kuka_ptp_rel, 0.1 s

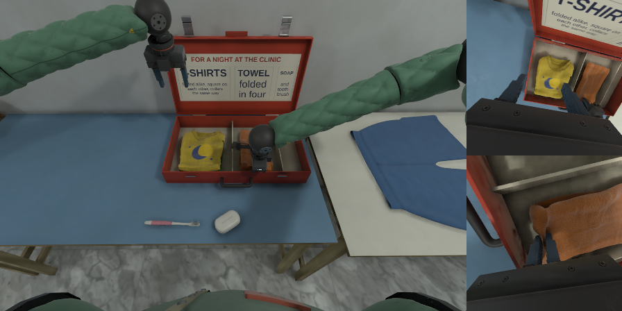R joints 96 34 -126 122 -119 61 9, 616 -90 39, 20 0 -98, 98 0 20, 9. L joints 85 48 -79 109 -98 94 61, 773 202 309, 14 0 -99, 0 -100 0, 72. Torso joints 712. Base. Head 0 50. Camera 142 1 686, 64 0 -77, 0 -100 0

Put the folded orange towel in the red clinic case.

R: PTP_REL {A1 -0.01, A2 0.01, A3 -0.01, A4 0.02, A5 -0.13, A6 0.03, A7 0.07}
R: GRIP(24.2)
